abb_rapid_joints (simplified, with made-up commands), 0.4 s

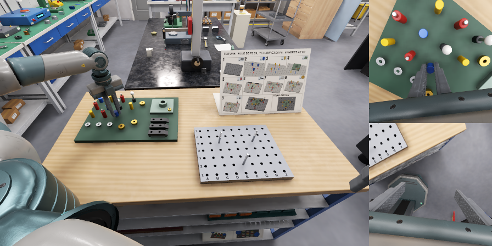R joints 103 55 -84 129 -74 98 -105, 453 -259 224, 0 0 -100, 0 -100 0, 128. L joints 90 86 -99 97 -91 81 -95, 471 630 46, 0 0 -100, 96 -29 0, 18. Torso joints 717. Base. Head 31 45. Camera 124 43 575, 61 36 -71, 51 -86 0
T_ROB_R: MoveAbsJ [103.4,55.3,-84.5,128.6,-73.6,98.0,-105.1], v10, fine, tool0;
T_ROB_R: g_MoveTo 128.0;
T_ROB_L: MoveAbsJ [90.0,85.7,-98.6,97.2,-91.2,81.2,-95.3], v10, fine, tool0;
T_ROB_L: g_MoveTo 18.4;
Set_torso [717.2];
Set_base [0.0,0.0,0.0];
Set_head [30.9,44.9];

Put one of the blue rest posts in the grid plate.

T_ROB_R: MoveAbsJ [103.3,55.3,-84.4,128.5,-73.6,98.0,-105.2], v10, fine, tool0;
T_ROB_L: MoveAbsJ [94.5,82.4,-93.9,104.1,-89.3,90.2,-84.4], v200, fine, tool0;
T_ROB_L: g_MoveTo 0.0;
Set_base [0.1,-0.1,0.0];
